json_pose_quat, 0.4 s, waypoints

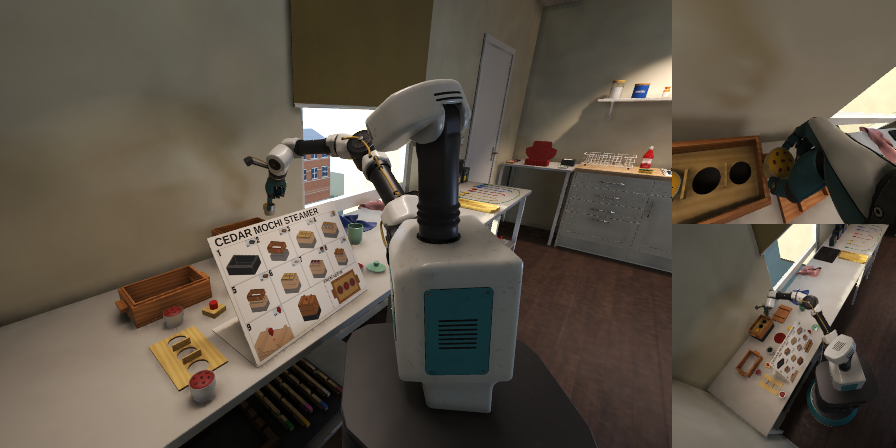R 523 -624 1068, 16 5 -99, 27 -96 0, 27, tips 15 17 124, 15 73 125, 6 45 63, -10 42 56, -22 41 51. Base. Camera 163 475 1399, 9 -94 -34, -100 -10 1
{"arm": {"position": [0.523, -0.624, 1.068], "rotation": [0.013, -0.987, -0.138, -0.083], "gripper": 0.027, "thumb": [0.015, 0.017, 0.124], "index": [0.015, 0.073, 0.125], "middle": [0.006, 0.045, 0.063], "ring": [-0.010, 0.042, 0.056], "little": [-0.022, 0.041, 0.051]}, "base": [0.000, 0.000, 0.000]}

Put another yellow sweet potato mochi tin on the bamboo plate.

{"arm": {"position": [0.522, -0.626, 1.068], "rotation": [0.014, -0.987, -0.133, -0.086], "gripper": 0.012, "thumb": [0.016, 0.029, 0.122], "index": [0.016, 0.060, 0.122], "ring": [-0.010, 0.043, 0.056], "little": [-0.022, 0.042, 0.051]}, "base": [0.009, 0.012, 0.061]}
